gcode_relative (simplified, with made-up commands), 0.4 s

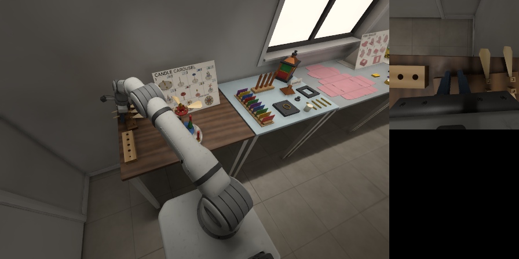R 737 323 66, -4 33 -94, 99 11 0, 15. Base. Camera -5 123 728, 59 -22 -78, -36 -93 0

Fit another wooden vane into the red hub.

G91 G1 X-0.3 Y-0.3 Z0.0
M100 (base) 27.6 0.0 0.0
